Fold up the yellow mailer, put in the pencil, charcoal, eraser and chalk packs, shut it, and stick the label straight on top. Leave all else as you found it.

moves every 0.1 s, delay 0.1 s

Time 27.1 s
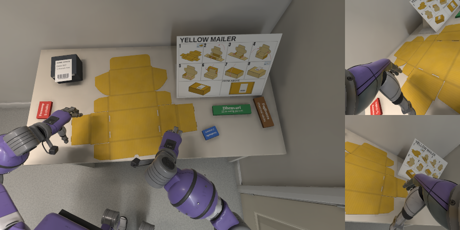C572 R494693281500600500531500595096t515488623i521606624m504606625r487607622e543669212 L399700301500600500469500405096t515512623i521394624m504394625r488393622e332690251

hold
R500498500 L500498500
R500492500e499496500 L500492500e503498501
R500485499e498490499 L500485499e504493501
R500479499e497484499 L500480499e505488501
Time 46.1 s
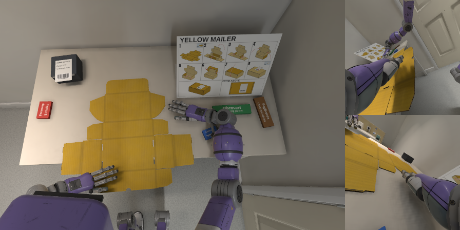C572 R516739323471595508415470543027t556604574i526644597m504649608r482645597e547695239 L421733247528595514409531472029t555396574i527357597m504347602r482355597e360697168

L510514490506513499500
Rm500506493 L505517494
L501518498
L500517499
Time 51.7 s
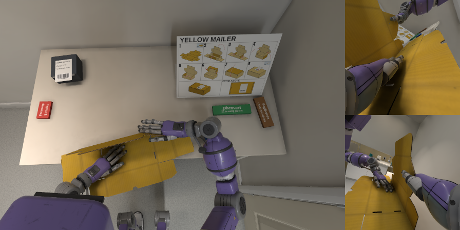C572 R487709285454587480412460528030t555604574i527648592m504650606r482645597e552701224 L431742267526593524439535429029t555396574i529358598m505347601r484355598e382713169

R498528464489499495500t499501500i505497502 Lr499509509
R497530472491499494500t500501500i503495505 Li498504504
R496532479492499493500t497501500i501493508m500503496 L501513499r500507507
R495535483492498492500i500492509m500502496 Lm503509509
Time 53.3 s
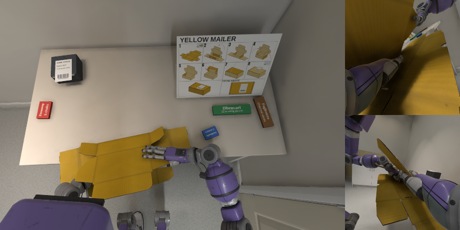C572 R489726266451582470414462535038t563599577i531649588m503654598r482647596e556705206 L431743267526594524441535428029t555396574i527358599m504347602r481356598e382713169

Rt482508498i489483519m500496506 Li501501500
Rt482509497i488482520r501497502 Li501501499
Rt482509497m501495506 Li501501499
Rt483508498i489480520m501496504 Li501501499
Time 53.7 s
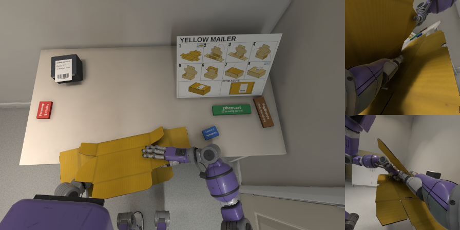C572 R489725266451582470414462535037t561600577i528648590m503654600r482645597e556705206 L431743267526594524441535428029t555396574i527357598m505346602r482356598e382713169

Rm501495505r501497503 Li501501498
Rm502495506r501498503 Li501500497r505506507
Ri491480519m502495506 Li501502499m504510509
Rt481509497i491480520r501498503 Li501500498
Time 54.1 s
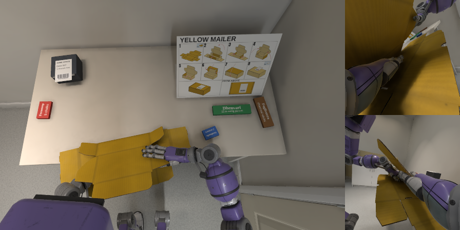C572 R489725266451582470415461535037t562599578i526647592m503654601r482644598e555705206 L431743267525594524440535427030t555396574i528357595m505346601r482355597e383713169

Li500499498m504511510
Rt480509497i492479520m502495506 Li500500499m504511511
Ri492477521r501499501 Li499501503m504509510
Ri492476522 Li499501503
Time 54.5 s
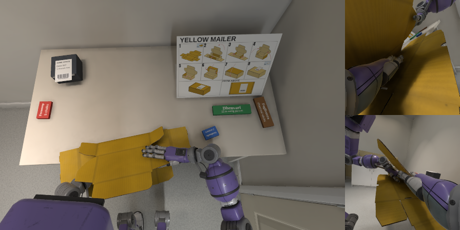C572 R489725266451582471415461535036t562599578i526647593m504653602r482644599e556705206 L431743267525594524440534427030t555396574i528357594m505346600r482354596e383713170

Rt479509497i492476522m502496505r501500501 Li499501503m504511511
Ri492475522 Li499500502m504512512
Li499502503r505508508
Ri493475522m502497503r499500499 Li499501502m504512512
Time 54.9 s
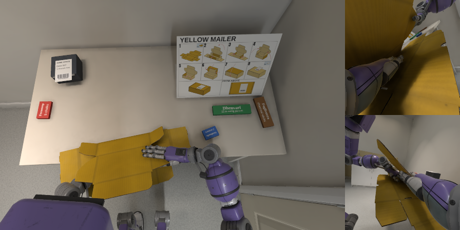C572 R489725266451582471415461535035t560600578i526646593m504653602r483644599e556705206 L431743267525594524440534428030t555396574i527356596m504346601r482354597e383713170

Rt479509496
Li499500501
Ri493474522m502496504 Lm504512512
Li499500500
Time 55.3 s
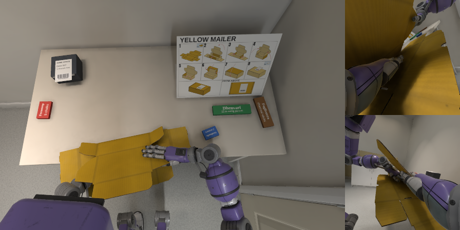C572 R489725266451582471415461535033t557601577i526646593m504653602r482644598e555705206 L431743267525594524440534428030t555396574i527356597m504346601r482355597e383713170

Li500503503r505508508
Ri493473522 Li500504504
Rt483507497 Li500500499m504512512
Rt484507497i494473522m502497503
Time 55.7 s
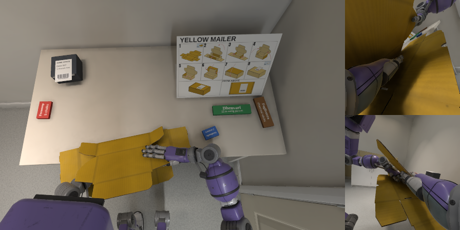C572 R489725266450582471415461535033t557602577i526646594m504653603r482644598e555705206 L431743267525594524440535428029t555396574i526357598m504347602r483356598e383713170

hold
Rt485507497
Rt485507497 Li500499498r504507507
Li501500498
Rm502498503 Li501500497
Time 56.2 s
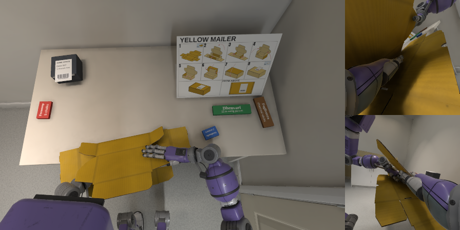C572 R489725266450582471415461535034t561600577i526646594m505653602r482644598e555705206 L431743267525594524440535428029t555396574i526357598m504347602r482356598e383713170

hold
hold
Ri494473522m502498502 Lr504507507
Rt485507498m501497503 Li500499500
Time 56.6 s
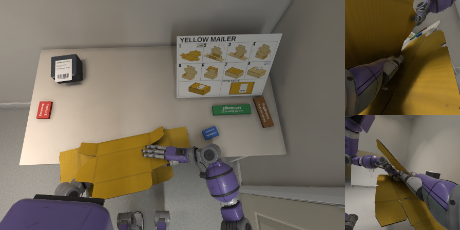C572 R489725266450582471415461536034t560601577i526646594m505653602r482644598e555705206 L431743267525594524440535428030t555396574i527357595m504346601r482355597e383713170

Rm501497502 Li500498500
Ri495473522m501498502 Li500499501m504512513
R495517496488496487500t482508497 Li499501502r504507508
R501511499487497488500 Lm504512512
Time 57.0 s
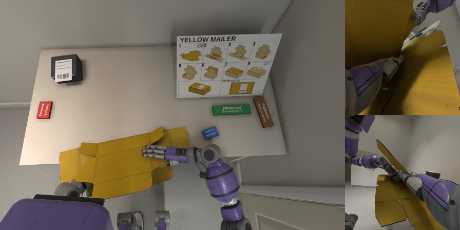C572 R489725266450582471415461536035t562599577i526646594m505653602r482644598e556705206 L431743267525594524440535428031t555396574i527356596m505346601r482355597e383713170

R507503502486497490500t482508497 Lm503516515
R512498504487498492500i495473522
R516494508489499494500m500500499 Lm502514513r503507507
R515489515494497496500t487505498m499502498 Lm500513512r501507507
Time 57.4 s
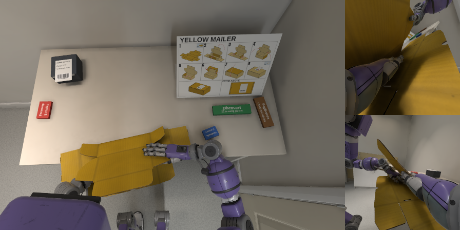C572 R491721268452580464414465537029t556602576i526641600m506651604r482644598e557703210 L432743267526594523439534429030t555396574i527356596m510346601r488355597e382713170

R511486524499494497500t490505498 Lm499513513r500507507
R506483535504491497500t491505497i496478515 Li500501502r498508508
R503481542507490498500i497483511 Lm496514514r496508509
R501481545510490499500t489505497i499486508 Lm494514514r494508509
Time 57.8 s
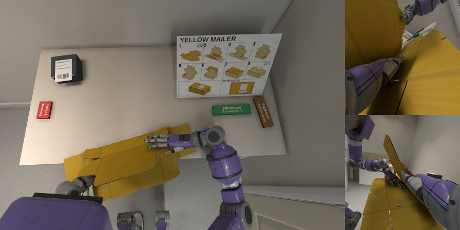C572 R493713281458584465410464523024t556603576i522630609m505653602r482644598e553699226 L433743267525594522437533430031t555396574i528355595m512345600r491354596e382713171

R500483545512491500500t490505497i501494505 Li499501501m493515515r493508510
R499486546513495502500i501498502 Lm492515515r491509510
R498490546515498505500t492503499i502502499 Lm491516515r490509510
R496494546516499506500t495502500i503504498 Li499502502m491516515r490509510
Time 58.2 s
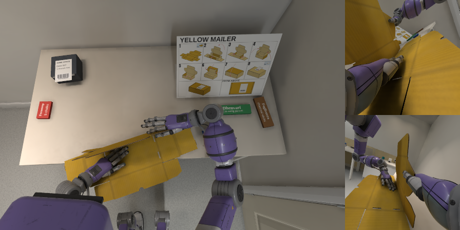C572 R492707300459589480409459506018t549607573i522626612m505653602r482644598e546693242 L433743267525594522436533431031t555396574i527355595m510345600r488354597e382713171

R499497544516500505500t498501500i504509494 Li500503503m491517515r489508508
R514499535511501503500t499500500i503509493 Li500503503m491517515r491508508
R532501526505501502500i503508493 Lm490517516r490510509
R544501521502500501500t500500501i502506494 Li501503503m491517516r491508508
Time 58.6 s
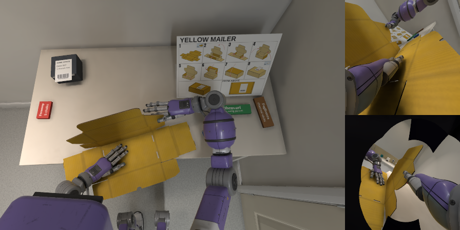C572 R498705315454589494411454499023t548607573i526637604m505653602r482644598e542687251 L433743267525594523436534431030t555396574i525356596m505346601r484355597e382713171

R548500516t505498501i501506493 Lm492518516r491510508
R547497503t506498501i500504496 Li502503503r492510509
R543494492i499503496 Lr494509508
R526496492t502499500 Li502502503r496509508
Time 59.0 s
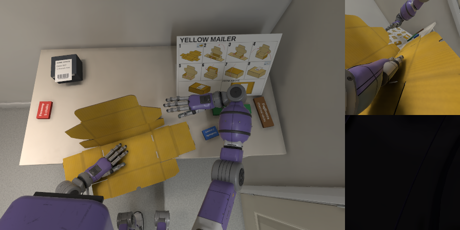C572 R517704317453588495412453498029t554605574i527643598m505653602r482644598e547678253 L432743267525594523436534431029t555396574i525357597m503347602r479356598e382713171

Rt501499500 Lm495517515
Ri500499500 Lr497509508
Ri500499500 Li502502503r498509509
Rt501500500i501503496 Lm496517516
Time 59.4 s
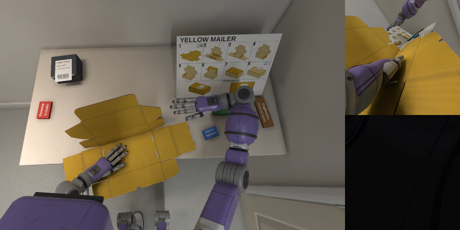C572 R520703316454589495411454498027t555604574i526639603m505653602r482644598e548678253 L432743267525594523436534431030t555396574i526357597m503347602r480356597e381713171

Li502501502r499508509
R499501502 Li502502502
hold
Li501502502m496517515r499508508
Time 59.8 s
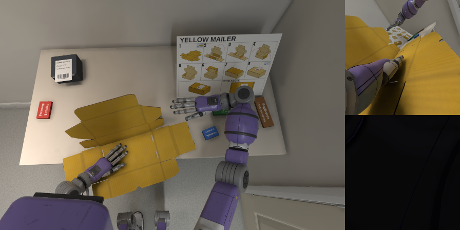C572 R520704316454589495411454498028t556604574i527640601m505653602r482644598e548678253 L432743267525594523437534431029t555396574i527358598m504347602r481356598e381713171

R499501501 Li501501501r499507507
Ri500503496 Li501501500m496516514
Lm496516514r499507507
L495513500492501504500i500501500
L493513503492504504500i500501499r499507507
L492513504493506504500i500501499r500507506
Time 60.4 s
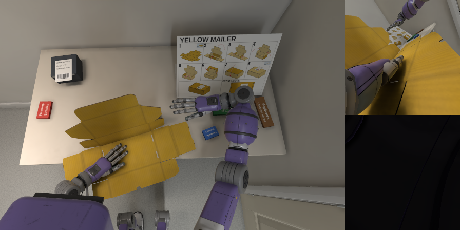C572 R519704316454589495411454498028t556604574i526640601m505653602r482644598e548678253 L432743268526594522434534433029t555396574i528357598m504347602r482356598e379713173

L492513505493506504500i500500498
L492513506492507504500i499499497
L492513506492507504500i499498496r499508507
L492513506492507505500i498498495
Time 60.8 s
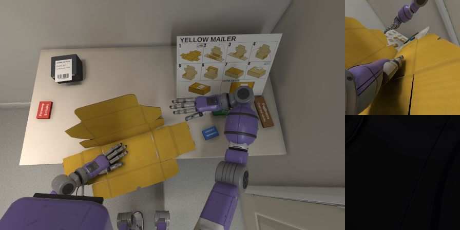C572 R519704316454589495411454498028t556604574i526640601m505653602r482644598e548678253 L430743270528594520427535441029t555396574i528357597m505347602r483357598e374711179

L493512506492507505500i498497494
L493512507492507505500i499497495r497507507
L494512507492507505500i500500501
L495512505492505505500i500502504m494516514r497506507
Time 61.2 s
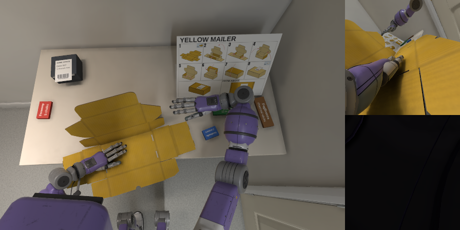C572 R519704316454589495411454498028t556604574i526640601m505653602r482644598e548678253 L428743273530594517421534449031t555396574i527353592m505346602r483356598e371710185

L497512502493502505500
Li500502502r497507508
Lm495517515r497507508
Lr498506507
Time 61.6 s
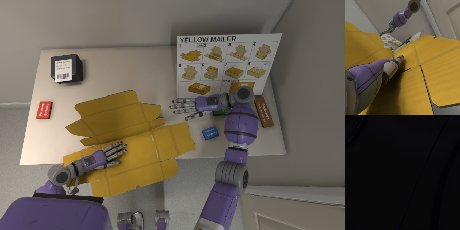C572 R519704316454589495411454498028t556604574i526640601m505653602r482644598e548678253 L427743273531594516420535451030t555396574i526356596m504346601r482355598e370710186

R500503499498504498500 Li500501501
R501505494496510494500 Li500501502r498506506
R501507490495513492500 L498511500493500505500m495517516r498507507
R501507489494514492500e520513473
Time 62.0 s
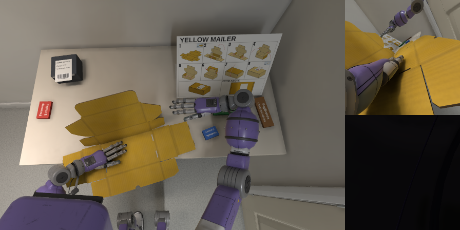C572 R520705313460592496409461511028t556604574i526640601m505653602r482644598e552683246 L427743273531594516420535451030t555396574i526356596m504346601r482355597e370710186

R501507489494514492500 Li501501501
R501507489494514492500
R501507490494514492500 Lr498506506
R501507490494514492500 Lm496518516
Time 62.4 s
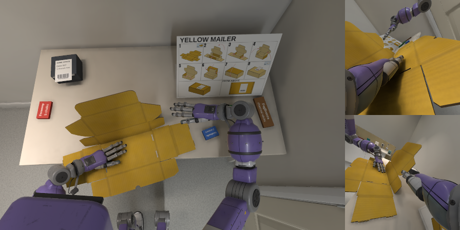C572 R521708308471596494409474533028t556604574i526640601m505653602r482644598e559686236 L427743273531594516420535451030t555396574i527356596m504346602r482355598e370710187

R500507490494514492500
R500507490494514492500
R501508490494514491500 Li500501502
R501508490494514491500
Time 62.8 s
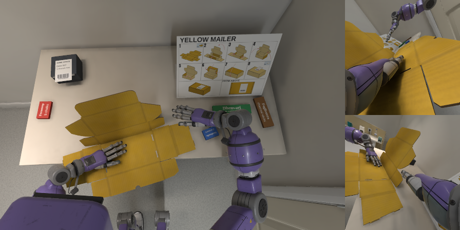C572 R521711303482598491416490554028t556604574i526640601m505653602r482644598e564687228 L427743273531594516420535451030t555396574i527356596m504346602r482355597e370710187

R500509491494514492500 Li500501501
R500511492494514492500 Li500502501
R499517492494512493500 Lr499506506
R498523493496509495500 L498512499i500501500
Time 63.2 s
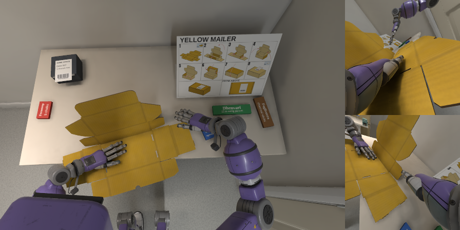C572 R521716299491598485428504570028t556604574i526640601m505653602r482644598e567686224 L427743273531594516420535451029t555396574i527357598m504347602r482356598e370710187

R495531495498505497500 Li500501499
R493539497 Li500501499
R495536498 Li500501499
R498525498 Li500501498
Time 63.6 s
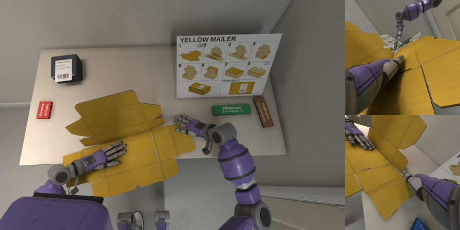C572 R519730297493598483432507573028t556604574i526640601m505653602r482644598e565691220 L428743273531594515420535451029t555396574i527357598m504347602r482356598e370710187

R501512495 Lr499505506
R502505489500502500500 Li500503500
R502504482499505499500m500499501 Li501499497r499505506
R501503477498508499500i501503496 Li500499499r499505505
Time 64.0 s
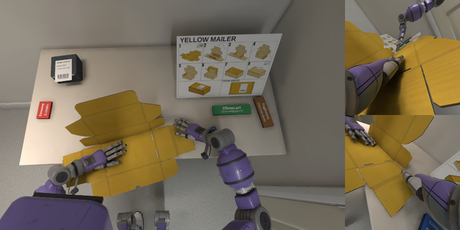C572 R520733292492599485435506575030t556604574i526641600m505656599r482646596e567691215 L427743273531594516420535451029t555396574i527358595m504346602r482355597e370710186

R500502475498510499500i501503495m500497503 Li501496495r499506506
R500502474498510500500m500496505 Li500499500r499506506
R500502475499509500500i501503495m500495506 Li500501503m497519516
R500502477499509499500i500500499r501498503 Li500500502
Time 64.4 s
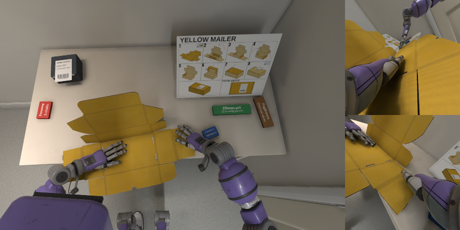C572 R520733282490599486446506584030t556604574i527642599m504656598r482646595e572688203 L428743273531594515420535451030t555396574i527355594m505346601r482354597e370710187

R500502482498507499500i500499500m500494507 Li500501503
R500502488r501497504 Lm495519517
R501502492i500502497m500493508 Lm495520517
R501503493i500503496
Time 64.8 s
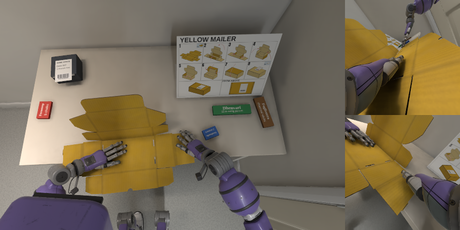C572 R519732277489599487452506587029t556604574i527640601m504655600r483646597e573687198 L428743273531594515420535451030t555396574i527356596m506346601r482354597e370710187

R501503494i500504495m500493508 Li499501501m494520518r500507507
Ri500504495 Lm494521518
R500503498i500504495m501492508
Ri500503496m501492509 Lm493520518
Ri500503496m501491509
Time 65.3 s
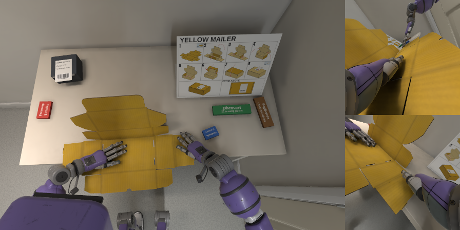C572 R519732276489599487452506587030t556604574i526642599m504655600r483645597e574686197 L428743273531594515420535451030t555396574i527356596m506347602r482355597e370710187

R500491499r500498503 L498502498
R500473499m501491510 L498488496i500501501
R501458499m501493507r500499500 L498475495r501506506
R500454497m500503497r499502497 L498469494m497514510r501499499
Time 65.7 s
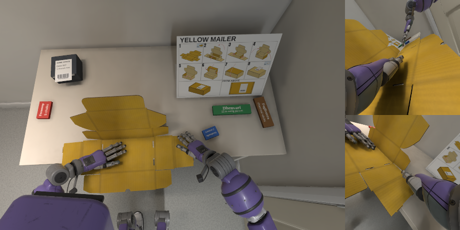C572 R520723275490598486452507587025t556604574i526642599m505646609r483643600e576682199 L427737272528595512419531450023t555396574i527357597m500359614r482361603e368709188

R500453496m500506493r500502498 L500473494m498506504r500495495
R501454495m500507493e508482507 L500487497i500499499m504487490r500494494
R501466496r500503496 Lm505484487
R500485498r500502497 Lm505485486
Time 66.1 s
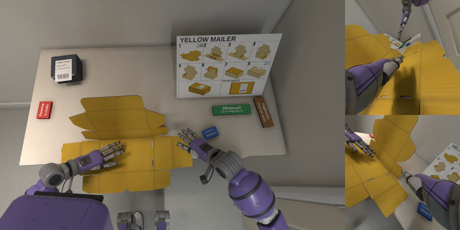C572 R520704274490598486452507587029t556604574i526642599m505653602r483645598e580674202 L427730270527596511419528449026t556396574i527356597m502355610r482356598e366707189

Rr500501499 Lm503493493
Rr500499500 Lm501496496
hold
hold
